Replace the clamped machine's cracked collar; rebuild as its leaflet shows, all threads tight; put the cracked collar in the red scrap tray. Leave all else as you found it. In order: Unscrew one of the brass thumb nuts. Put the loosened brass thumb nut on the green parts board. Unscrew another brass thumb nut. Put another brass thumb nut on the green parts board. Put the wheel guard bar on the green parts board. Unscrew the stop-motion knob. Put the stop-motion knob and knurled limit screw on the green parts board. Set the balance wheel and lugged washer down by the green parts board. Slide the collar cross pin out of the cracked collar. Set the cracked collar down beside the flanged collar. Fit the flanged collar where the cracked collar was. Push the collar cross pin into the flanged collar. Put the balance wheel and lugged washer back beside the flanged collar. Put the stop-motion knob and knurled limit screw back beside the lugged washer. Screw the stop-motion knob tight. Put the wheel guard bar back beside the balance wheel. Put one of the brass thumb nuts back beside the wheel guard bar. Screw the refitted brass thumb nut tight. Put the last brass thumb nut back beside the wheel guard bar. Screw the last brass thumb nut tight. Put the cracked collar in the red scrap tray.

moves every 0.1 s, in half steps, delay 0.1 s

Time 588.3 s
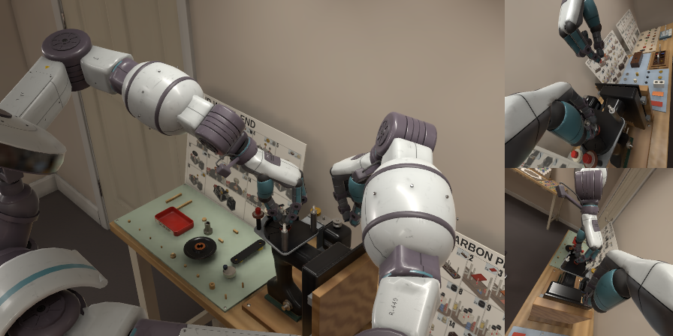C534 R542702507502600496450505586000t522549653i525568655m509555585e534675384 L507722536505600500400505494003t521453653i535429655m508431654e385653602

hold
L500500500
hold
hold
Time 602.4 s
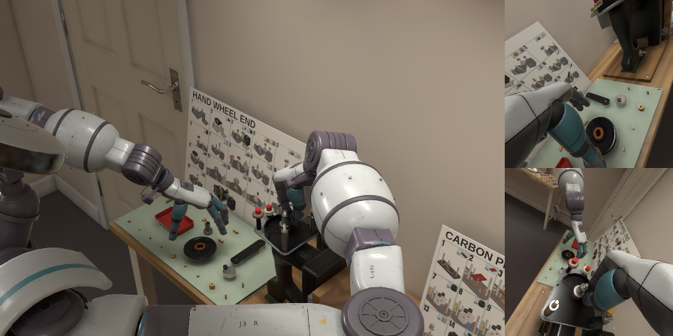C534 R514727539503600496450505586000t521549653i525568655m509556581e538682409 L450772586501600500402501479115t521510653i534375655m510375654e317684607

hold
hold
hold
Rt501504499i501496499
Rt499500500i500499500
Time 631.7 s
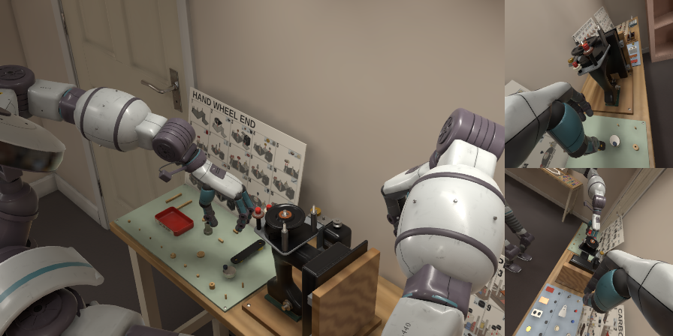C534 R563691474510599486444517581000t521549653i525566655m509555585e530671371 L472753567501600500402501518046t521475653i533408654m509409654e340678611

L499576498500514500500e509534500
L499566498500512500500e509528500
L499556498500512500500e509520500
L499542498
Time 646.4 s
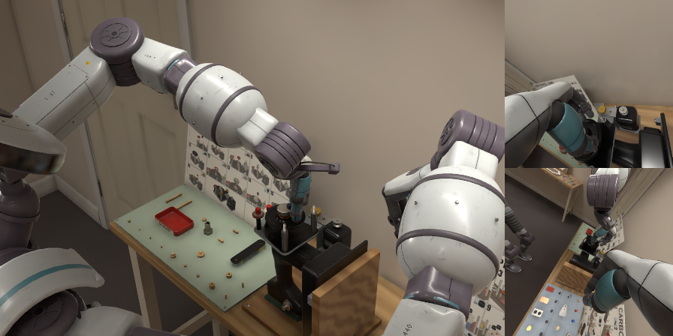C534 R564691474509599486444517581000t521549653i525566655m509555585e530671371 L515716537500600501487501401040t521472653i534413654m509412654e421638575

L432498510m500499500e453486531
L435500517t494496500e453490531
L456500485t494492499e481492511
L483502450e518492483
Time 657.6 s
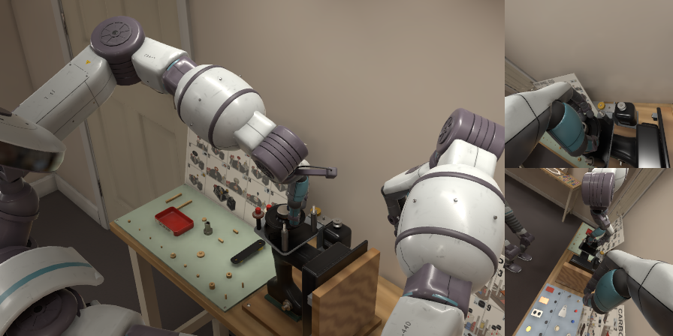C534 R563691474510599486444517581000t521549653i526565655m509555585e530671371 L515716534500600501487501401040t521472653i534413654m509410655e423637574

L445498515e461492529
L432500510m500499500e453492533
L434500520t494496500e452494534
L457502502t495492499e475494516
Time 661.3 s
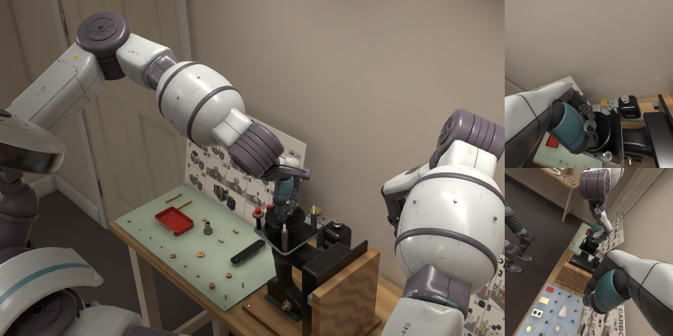C534 R563691474510599486444517581000t521549653i526565655m509555585e530671371 L508717536500600502467502406024t524465653i535421654m509421654e413637581

L503498501498524501500e478498515
L503500501500518500500
L502500499499512498500t499459483m499518492
L502498499499510498500
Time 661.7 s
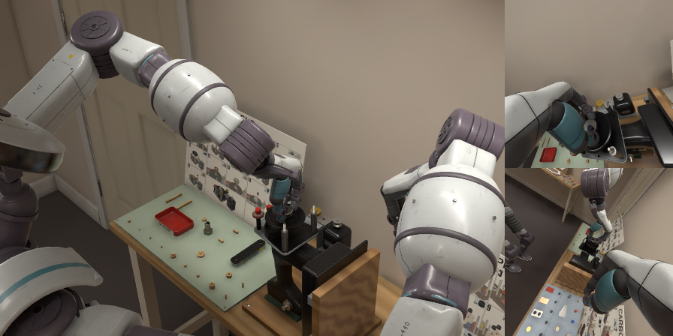C534 R563691474510599486444517581000t521549653i526565655m509555585e530671371 L508717536500600501453501412023t526465653i535421654m508422654e410637584

L503500501500510500500
L503500501500510500500
L502498499500510500500
L502500499500510500500t497459483
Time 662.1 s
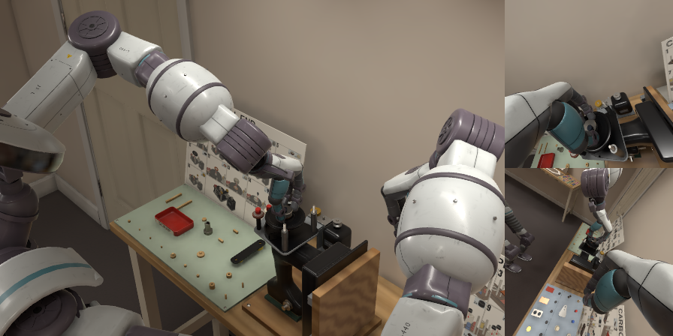C534 R563691474510599486444517581000t521549653i526565655m509555585e530671371 L508717536501600501448501415023t526465653i534421654m507422654e408637585

L503500501500510500500
L503498501500510500500
L503498501500510500500
L503500501500508500500
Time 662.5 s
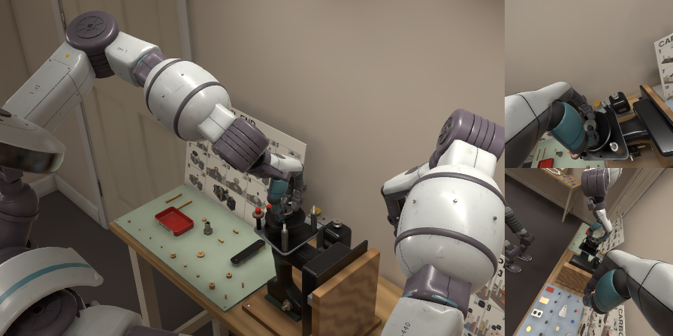C534 R563691474510599486444517581000t521549653i526565655m509555585e530671371 L508717536501600501443501418023t525465653i534421654m507422654e407638586

L502500499499510498500t496459483i496521492
L502498499499510498500
L503498501500510500500
L503500501500510500500e493498503
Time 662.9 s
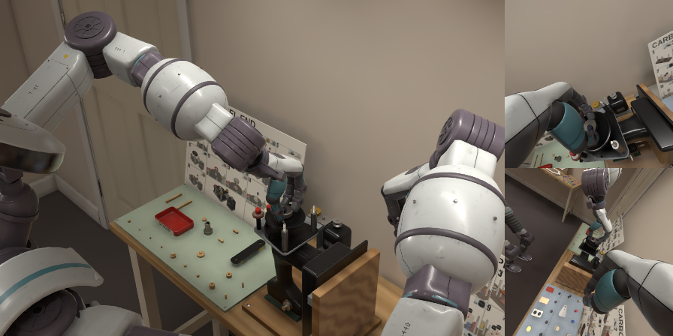C534 R563691474510599486444517581000t521549653i526565655m509555585e530671371 L508717536501600501439501421023t525465653i534421654m507422654e405638587

L500500500500510500500t495459482m501517492e491498504
L500498500500510500500e491498504
L503498501500510500500e488500508
L502498499500510500500t494459482
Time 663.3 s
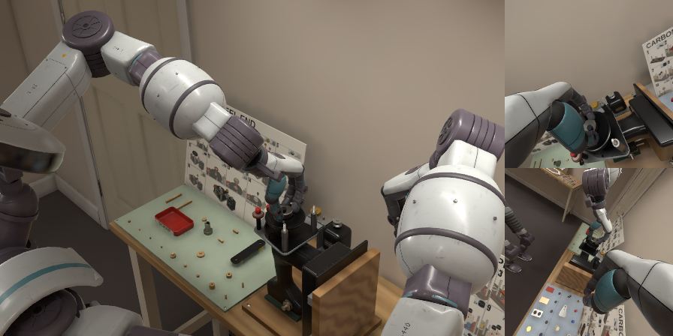C534 R563691474510599486444517581000t521549653i526565655m509555585e530671371 L508717536501600501434501424023t525465653i534421654m508422654e404638588

L500500500500500500500
hold
hold
hold
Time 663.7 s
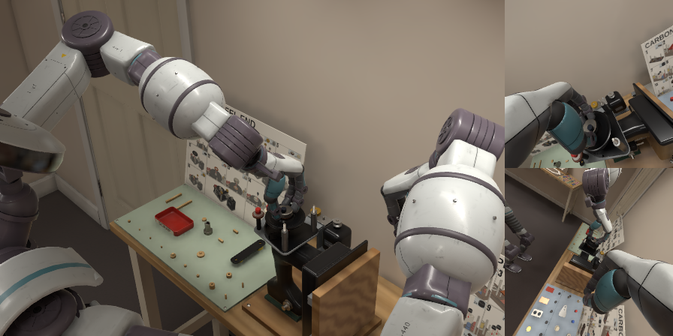C534 R563691474510599486444517581000t521549653i526565655m509555585e530671371 L508717536501600501434501425023t520465653i534420654m509422654e403638588

hold
Lt499466488i497518494m500515494
Lt499485496i499508498m500506498
Lt501500500i500499500m499500500
Lt500500499m500499500
Lt500500499
Ri500498499 Lt499500500i500499500m501499500
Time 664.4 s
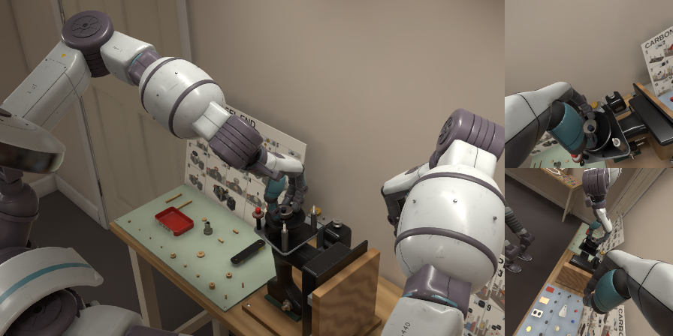C534 R563691474510599486444517581000t521549653i526565655m509555585e530671371 L508717536501600501434501425027t520467653i534419655m508421654e403638588

Lt499501500i500498500m500498500
Lt500504500i500494500m500494500
Lt501508500i500491500m500489499
Lt502506501i500494500
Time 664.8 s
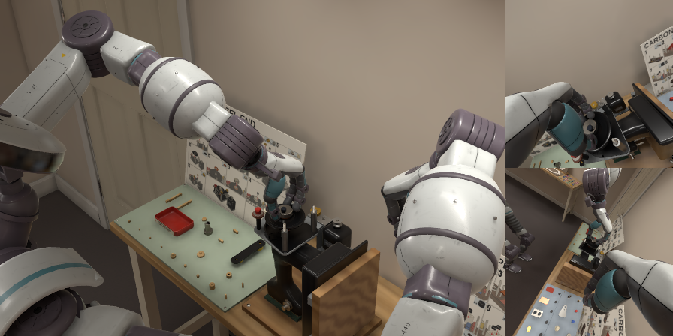C534 R563691474510599486444517581000t521549652i525565655m509555585e530671371 L508717536501600501434501425035t519471653i534414655m508416654e403638588

Lt501503500m500496500
Lt501500500
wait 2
L500490500
L500480500
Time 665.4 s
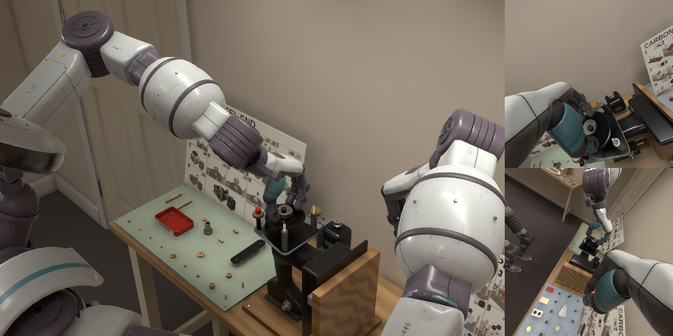C534 R563691474510599486444517581000t521549652i525566655m509555585e530671371 L508717536501600501433501425045t521475653i534410655m509410654e403638588

L500470500
L500466500t500502500i499498500m500498500
L499456503t500505500i499494500m500494500e489474494
L493450510t500509500i500491500m500491500
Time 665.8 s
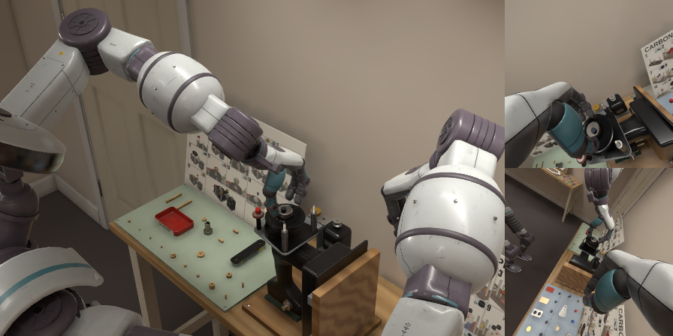C534 R563691474510599486444517581000t521549652i525566655m509555585e530671371 L508712536501600501433501425045t521475653i534409655m509409654e402636588

L478456537t500511500i500490500m500490500
L460470565500502500500t500511500i500489500m500489500e428496534
L446484587500504500500t500511500i500489500m500489500e409504542
L440492594t500511500i500489500m500489500e402514546
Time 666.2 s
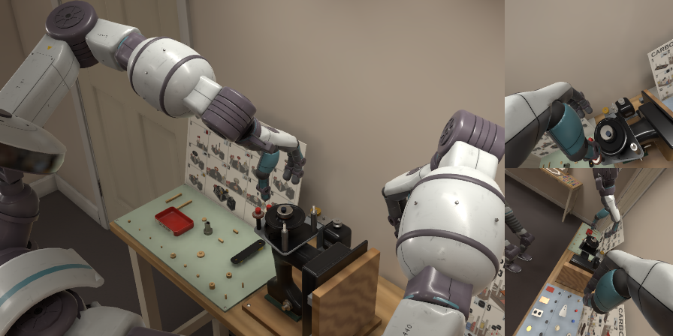C534 R564691474509599486444517581000t521549652i525566655m509555585e530671371 L504703542501600501433502426069t521487653i534397655m509397654e393633591

L441496596500504500500t500511500i500489500m500489500e399520543
L442502593t500511500i500489500m500489500e399524538
L445516590500504500500t500511500i500490500m500489500e405530533
L449534585500504500500t501511499i500492500m500490500e415540531
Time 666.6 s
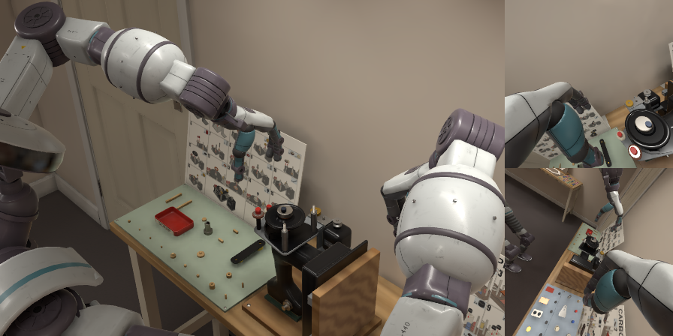C534 R563691474510599486444517581000t521549652i525566655m509555585e530671371 L493702559501600501431502427094t521499653i534384655m509385654e372636600

L460562574498504501500t501509499i500491499m500491500e435548526
L472584559498504501500m500494500e457554522
L486600537e480554518
L497606521502502499500e496552515
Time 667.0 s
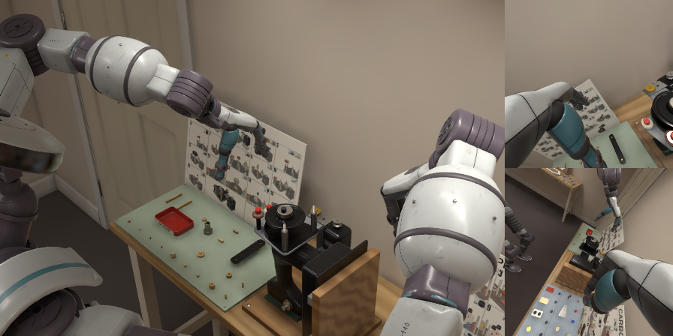C534 R563691474510599486444517581000t521549652i525566655m509555585e530671371 L483711576501600500429501429119t522513652i534372654m509372654e358646605

L501612511502502499500e508550512
L502610510500502500500e511550510
L502610510500502500500e516556510
Re500498500 L504608509500502500500e515556508
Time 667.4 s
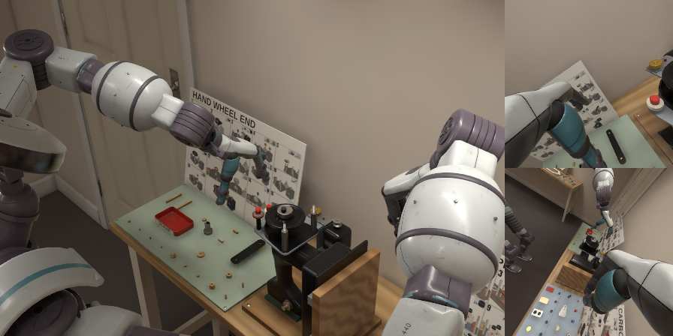C534 R563691474510599486444517581000t521549652i525566655m509555585e530671371 L482736581501600501428501431119t522513652i534370654m509370654e359656608

Re498500501 L504600509501502497500e516550506
L501602506500502500500e511554506
Re498496501 L503580507e512542503
L503574505499502498500e510540502
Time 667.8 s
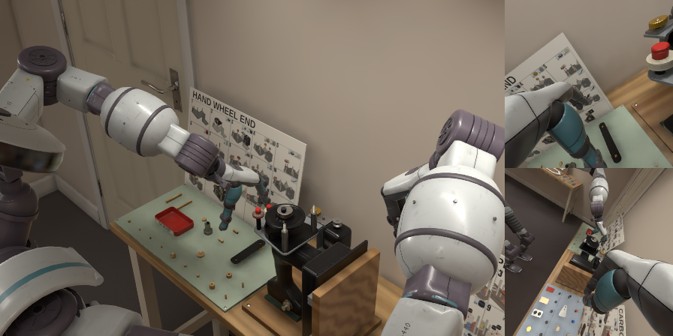C534 R563691474510599486444517581000t521549652i525566655m509555585e530670371 L483757583500600501427501432119t522513652i534370654m509370654e362667609

L499566503e510536502
L502548504
L499540503
L501528502
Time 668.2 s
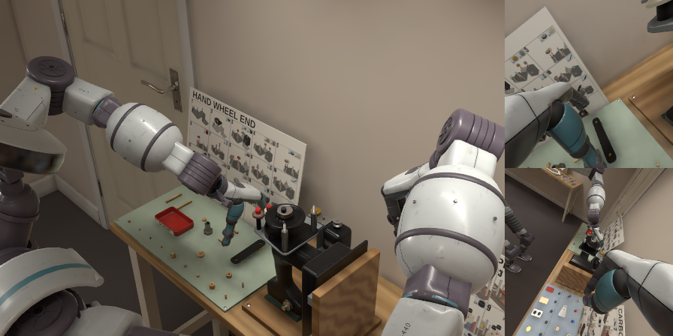C534 R563691474510599486444517581000t521549652i525566655m509555585e530671371 L483769583501600501426501433119t522513652i534370654m509370654e365674610

L500516500
hold
hold
hold
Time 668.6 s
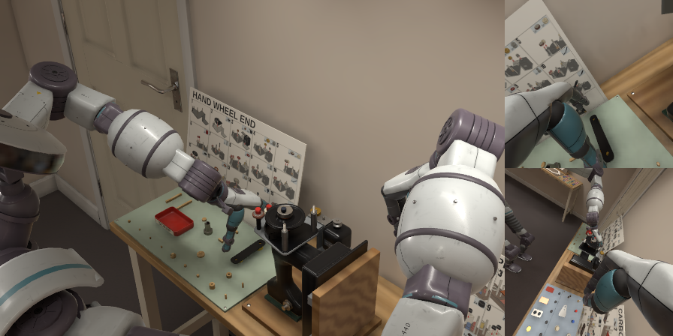C534 R563691474510599486444517581000t521549652i525566655m509555585e530671371 L483775584501600501426501433119t522513652i534370654m509370654e365677610

hold
L502518499500498500500
L502536499501496502500
L501548497501496502500e516526497
L502546499502496499500e516522497
L501542502e510522498
